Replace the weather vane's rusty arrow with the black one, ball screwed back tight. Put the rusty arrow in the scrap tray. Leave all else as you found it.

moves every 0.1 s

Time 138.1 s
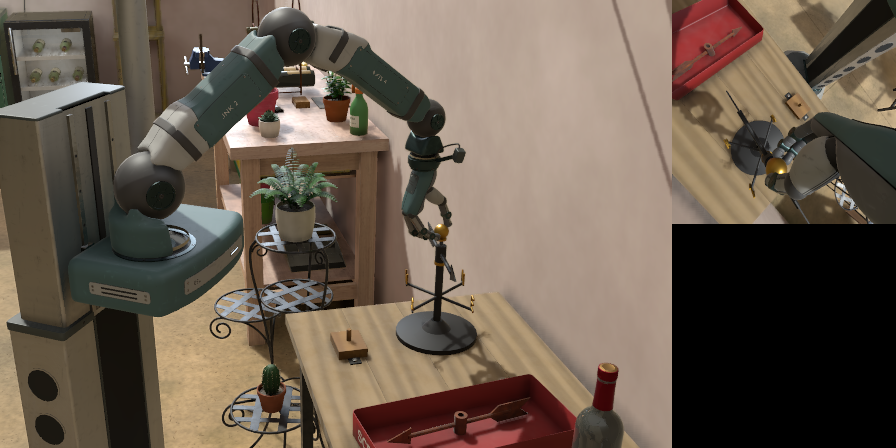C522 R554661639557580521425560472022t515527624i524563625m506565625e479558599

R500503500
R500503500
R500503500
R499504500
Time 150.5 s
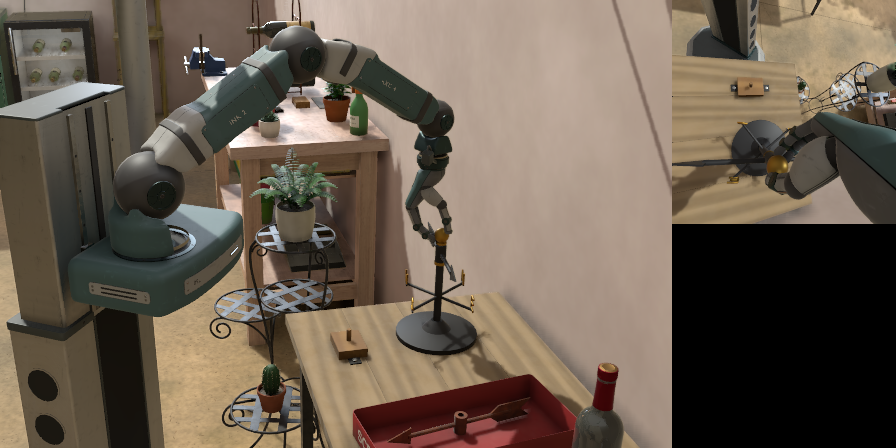C522 R555664640545580460439560552024t516528624i524566625m507567625e484566604

R506500505500560500500t500508498m500495498
R507500504500559499500
R508500502500560499500
R509500500500560499500t499509498
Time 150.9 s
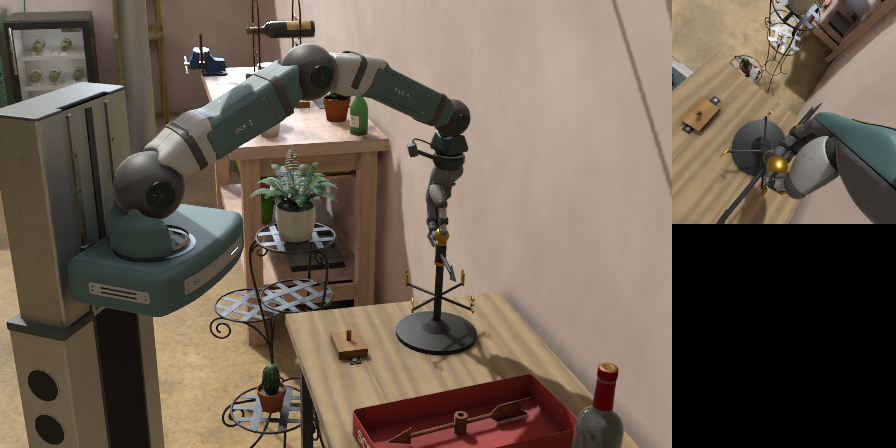C522 R556664641500580440499560580024t516528624i524566625m507567625e488574605

R509500499500560499500
R508500497500560499500
R508500496500559500500
R507500494500559500500
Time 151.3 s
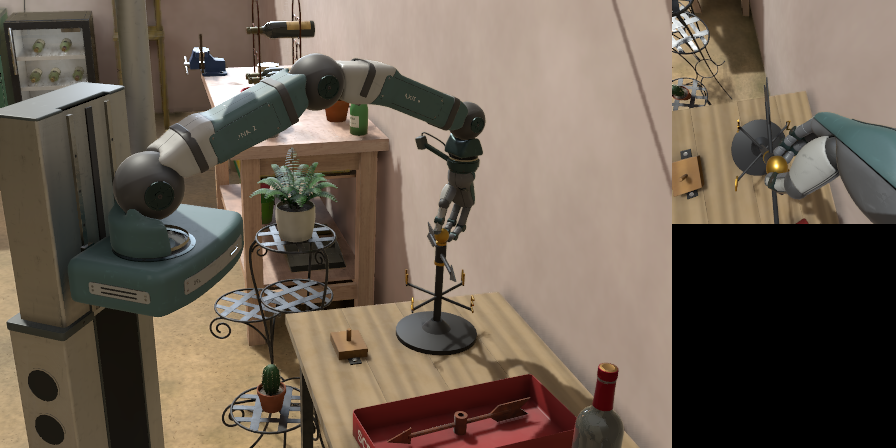C522 R557664641455579459559561553024t516527624i523565625m507566625e492578603

R506500493500560499500
R504500492500560499500
R502500491500560499500
R501500491500560500500
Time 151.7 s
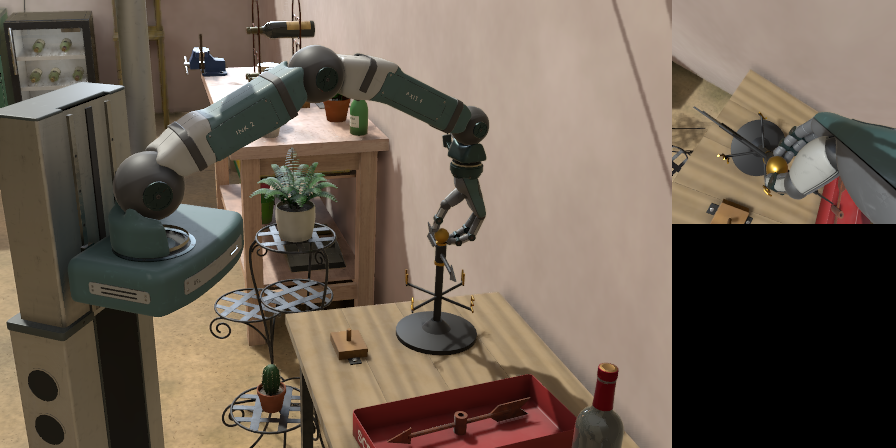C522 R557664640440580507579560490023t516527624i523565625m507566624e492573599

R499500491500560500500
R497500492500561500500
R495500493500560500500
R494500494500560500500
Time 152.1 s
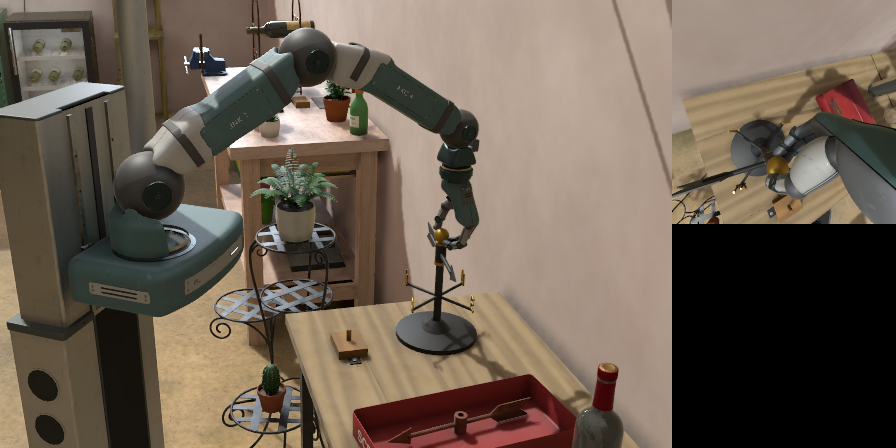C522 R557664639466580550544560434023t515527624i523565625m507566625e488566596

R493500495500560500500
R493500497500560500500
R492500499500560500500
R492500501500559500500
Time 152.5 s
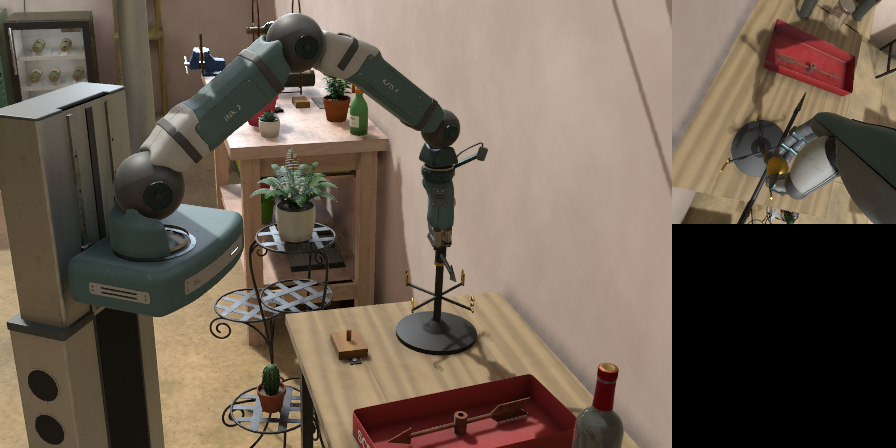C522 R556664638516580558479560423024t514527624i523565625m507567625e483560596

R493500502500557501500
R494500503500551501500
R497500502500532501500
R499500501500513500500
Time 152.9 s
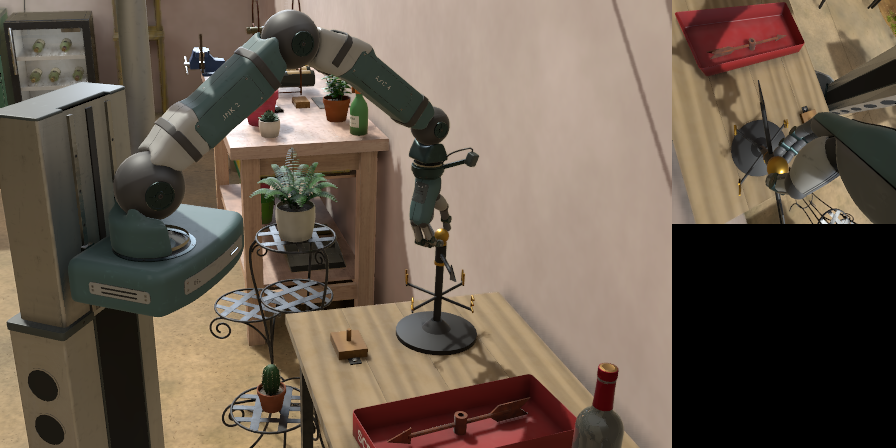C522 R555664638545580540441560446023t515528624i523565625m507567625e481558598

hold
hold
R500500500500498500500t501507498i500497499m499497499
R500500500500497500500t500502500i500499500m500499500
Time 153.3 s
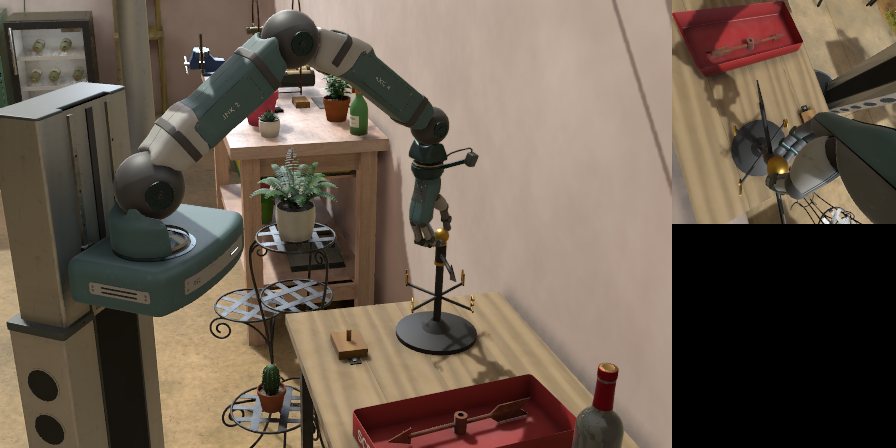C522 R555664638545580540440560447024t515528624i524566625m506567625e481558598

R500500500500496500500t500499500i500501500m500501500
R501500499500493500500t500497500i500503500m501503500
R503500498500477500500t500497500i500503500m500504500
R505500497500459500500
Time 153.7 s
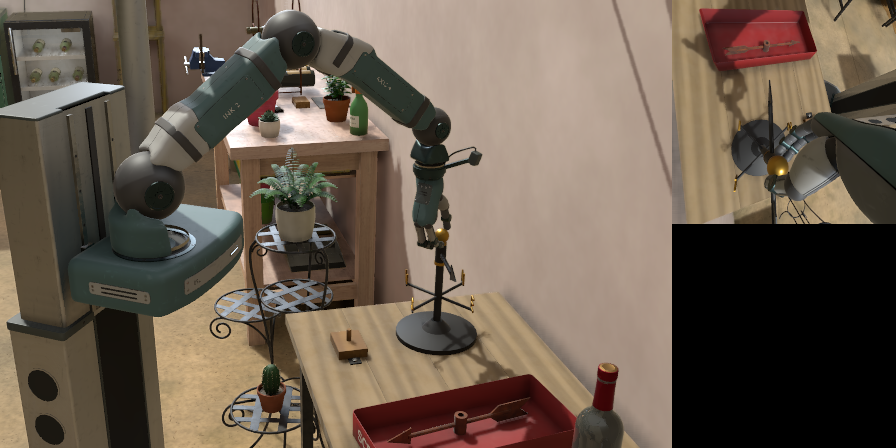C522 R556664638535580549454560435030t515525624i524569625m507570625e481558597

R506500497500447500500t500498500i500502500m500501500
R507500498500442500500
R507500499500440500500
R507500501500440500500i500501500
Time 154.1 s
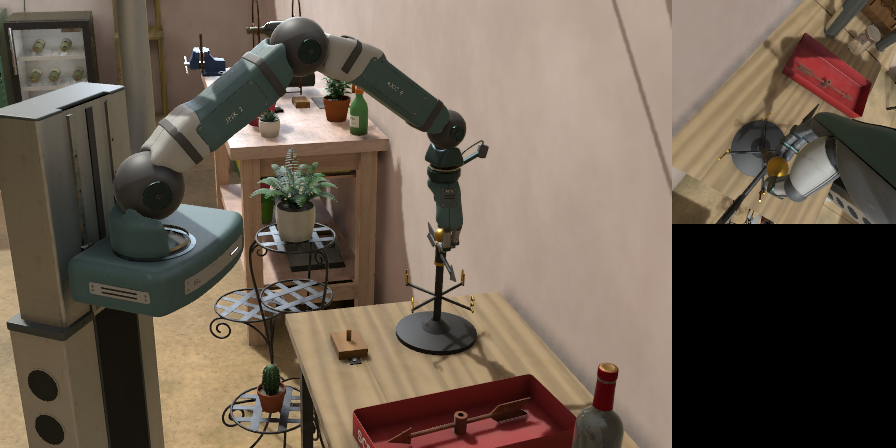C522 R557664638488580559516560422032t515523624i524570625m507571625e485561595

R506500503500440500500
R506500504500440500500
R505500505500440500500
R504500506500440500500
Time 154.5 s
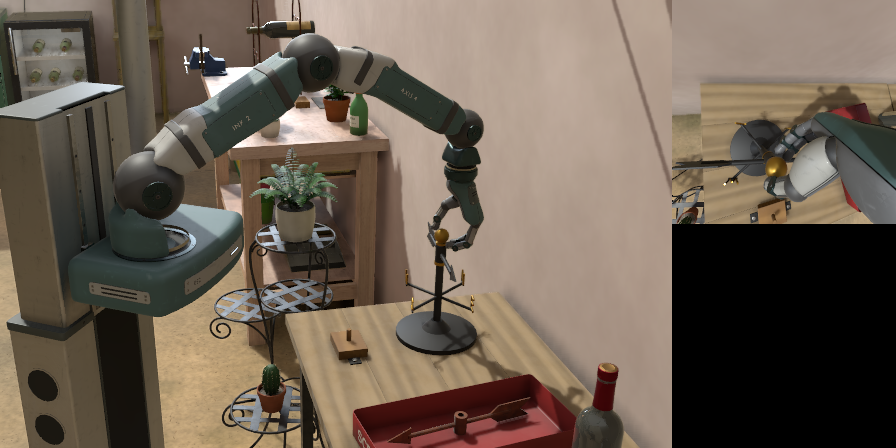C522 R557664639447580529569560461033t515523624i524571625m507571625e489568596

R502500507500440500500
R501500507500440500500
R499500507501440500500
R497500507501440500500
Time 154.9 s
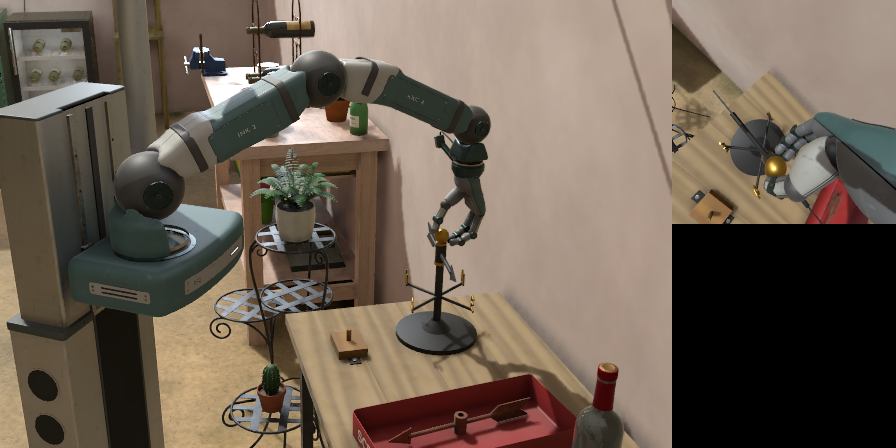C522 R557664640443580480575561527033t515523624i524571625m507571625e492576600

R496499507500440500500
R495499505500440500500
R494500504500440500500
R493500502500440500500
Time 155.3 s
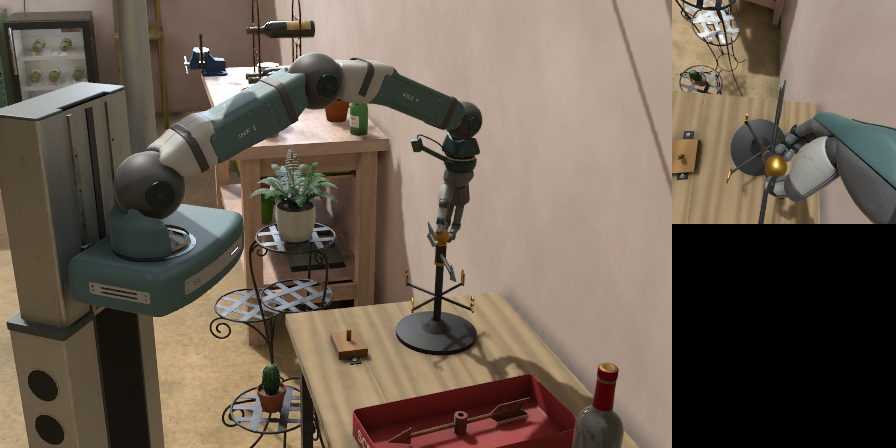C522 R557664641472580446537560571033t515523624i524571625m507571625e491577604

R492499501500440500500
R492499500500440500500
R493500498500441500500
R493500496500440500500
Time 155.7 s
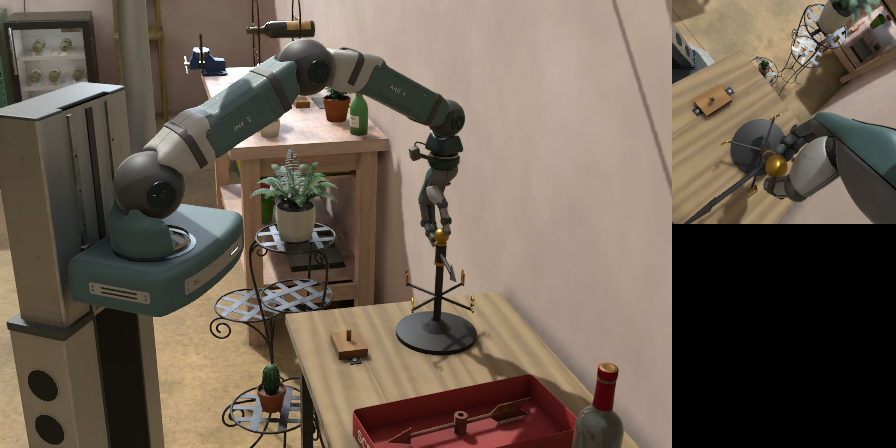C522 R556664641528580447463560571033t515523624i524571625m507571625e487572605

R494500495500440500500
R495499494500440500500
R497499493500440500500
R498500492500440500500
